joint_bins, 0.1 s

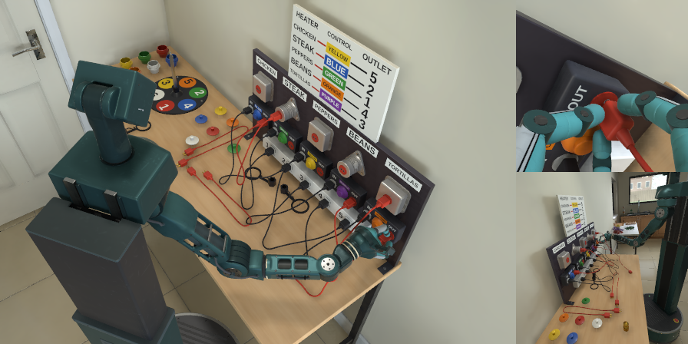R joints 75 31 65 104 -40 82, 392 -596 194, 72 -53 -44, -37 24 -90, 21, tips 0 -7 150, 22 13 152, -22 12 152. Torso joints 675. Base. Camera -465 -472 1308, 64 22 -73, 34 -94 1

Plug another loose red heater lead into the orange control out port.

128 128 128 128 128 128 79 128 126 128 127 127 128 129 128 128 128 128 128 128
